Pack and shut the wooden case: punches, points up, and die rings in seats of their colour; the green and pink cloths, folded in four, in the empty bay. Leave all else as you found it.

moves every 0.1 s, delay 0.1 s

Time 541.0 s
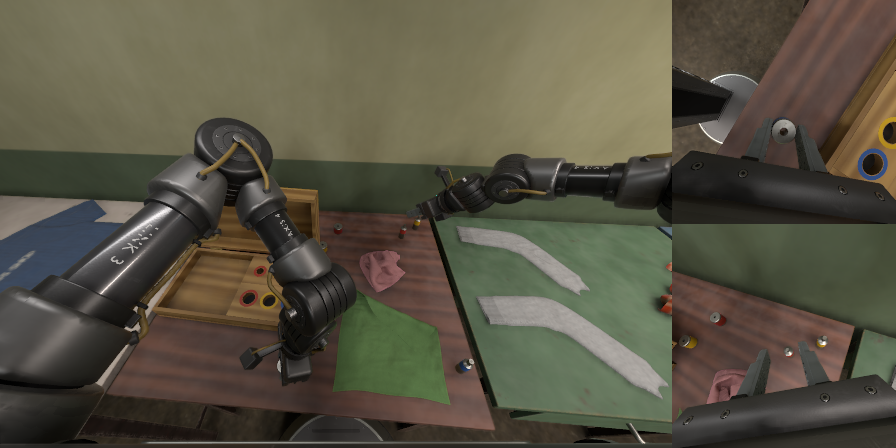C545 R561624388468577555586500550040e622542309 L468643287467594491474500597033e454540326 E500545

L495491556e471481502
L495491557e475485501
L496491553e481487500
L496493548e489491499
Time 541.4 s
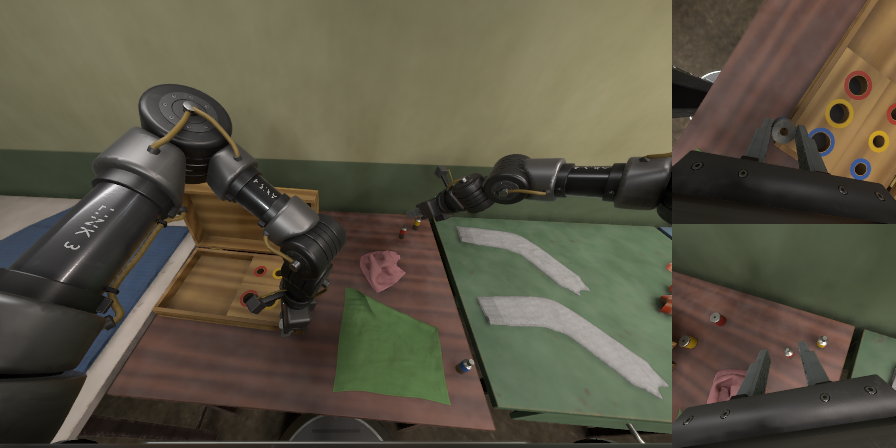C545 R561624387468577555586500550040e622542308 L466639308467594491474500597033e443533327 E500545

L497500534
L498507520
L499507507
hold
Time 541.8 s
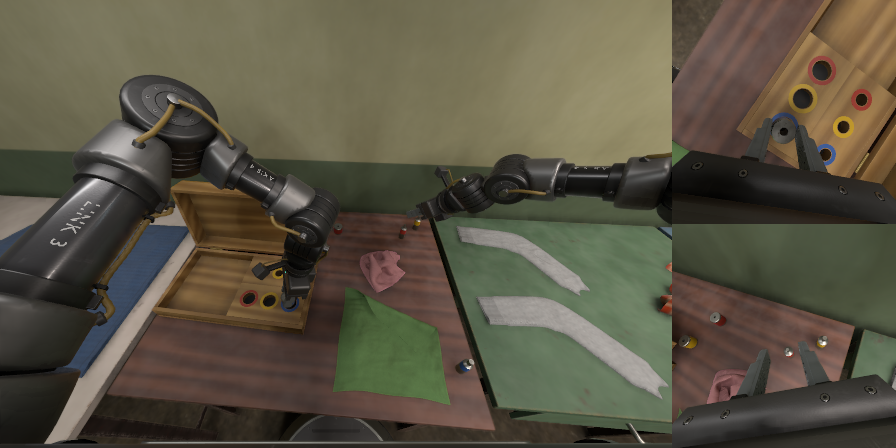C545 R561624387468577555586500550040e622542308 L465640321467594491474500597033e442534327 E500545

hold
hold
hold
L501504499
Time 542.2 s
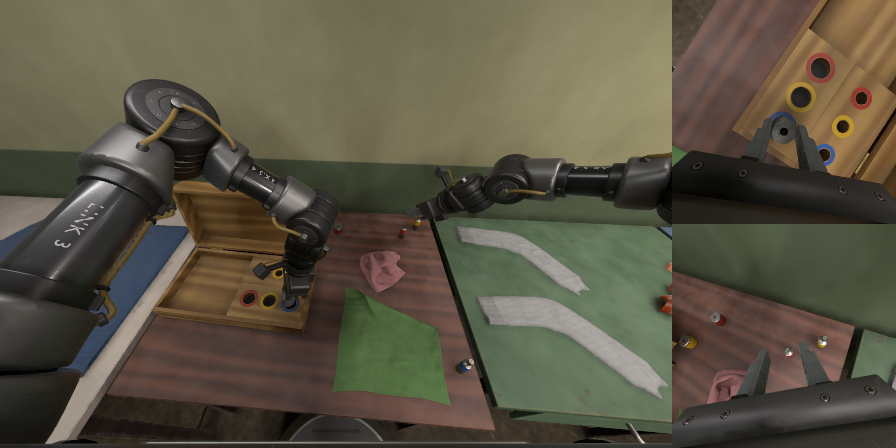C545 R561624388468577555586500550040e622542309 L465640321467594491474500597033e442534327 E500545

L501509499
L501510499
L500509499
L500510499
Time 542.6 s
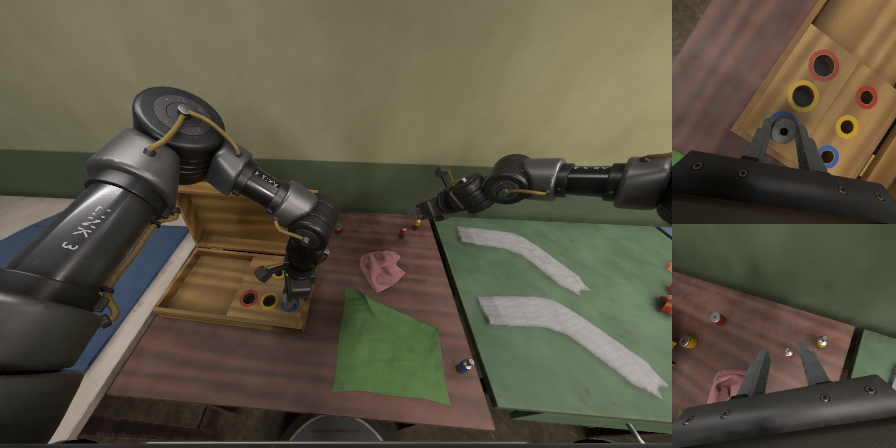C545 R561624388468577555586500550040e622542308 L465643321467594491474500597033e443537327 E500545

L500512499
L500509500
hold
hold
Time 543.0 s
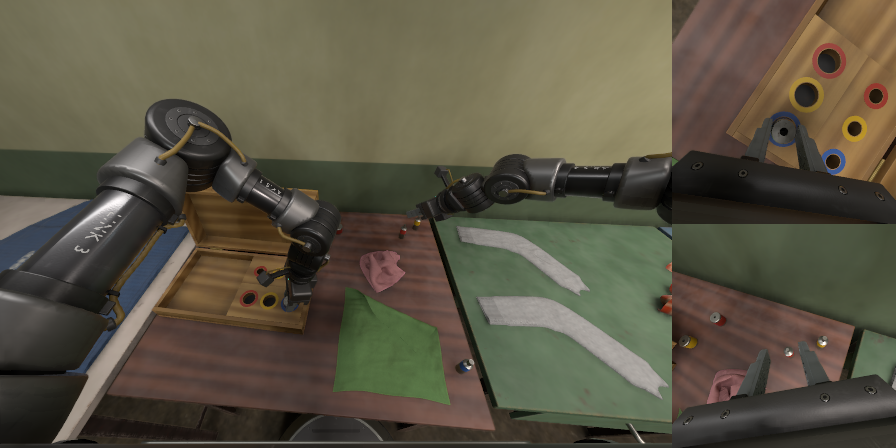C545 R561624388468577555586500550040e622542309 L465647321467594492474500597033e443540328 E500545

hold
hold
R501506500 L499502500499500500512
R502513499
R504523497
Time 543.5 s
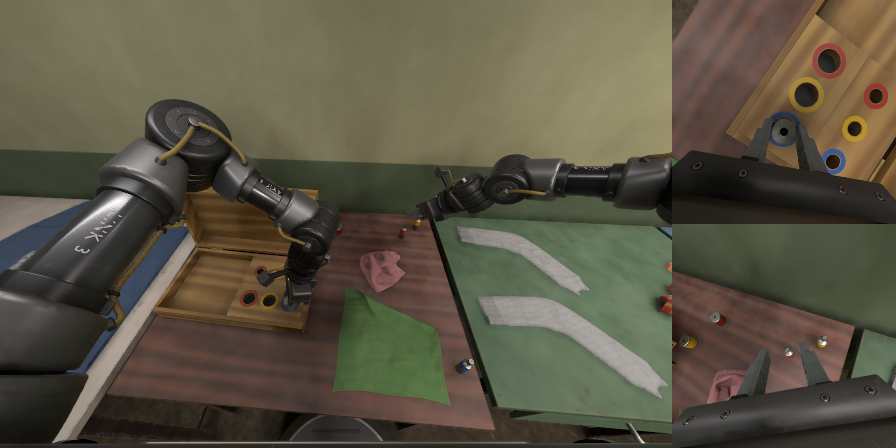C545 R561626387468577555586500550040e622544309 L465647321467594491474500597038e443540328 E500545

R504526497 L500500500
R503525496e504519498 L500491500
R502517497e504519498 L500480499
R502509498e503512498 L496468500501504499500
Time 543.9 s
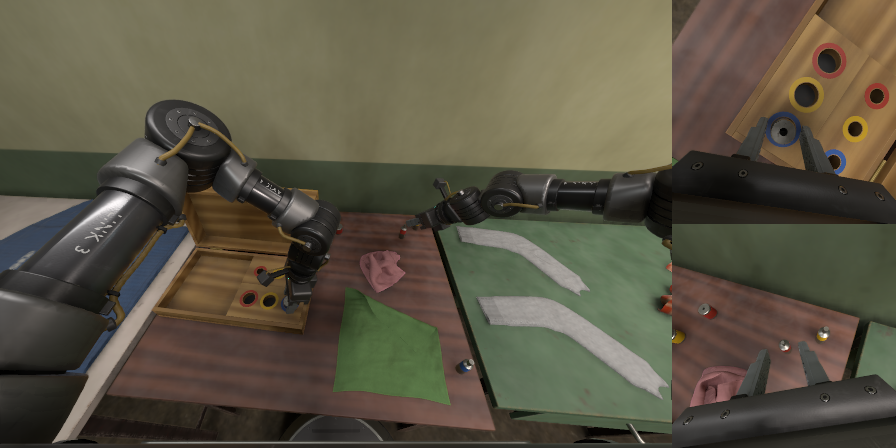C545 R562635386468577555586500550040e623551308 L465645321467594491474500597045e443537327 E500545

L492462501501508499495
L487466502500513498500e484465492
L483476503500516497500
L481482503500519497500
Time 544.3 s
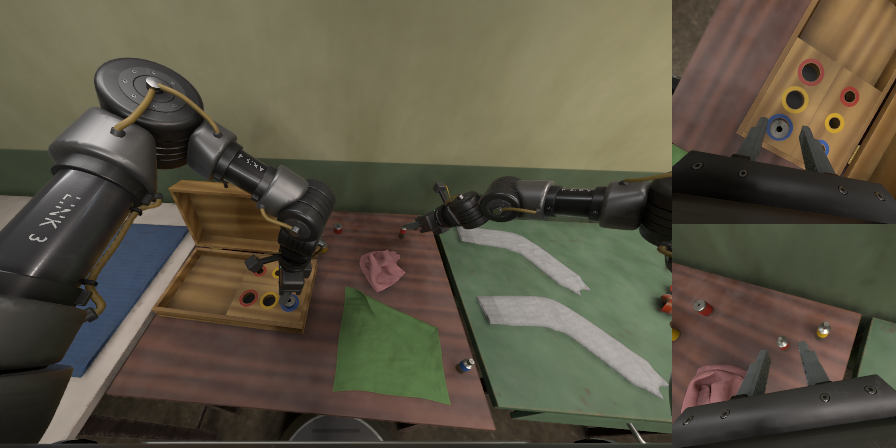C545 R563636386468577555586500550040e624552308 L462632321468595496487500599045e436524325 E500545

L482485503500519497500
L482485503500519496500
L482484503500519496500
L481484503499519496500
